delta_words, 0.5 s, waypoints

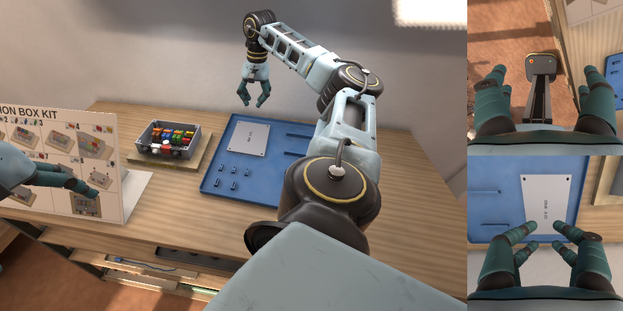R 68 366 628, 0 100 0, -97 0 23, 22, tips 18 -19 131, 19 19 131, -19 19 131, -19 -19 131. L -279 276 144, 0 100 0, 51 0 86, 112, tips 19 66 131, 19 -66 131, -19 -66 131, -19 66 131. Base. Head -59 45. Camera 542, 0 71 70, 100 0 0

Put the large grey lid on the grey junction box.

R down 62 open 70t500459500i500540500m500541500r500459500 L right 0 B500500500
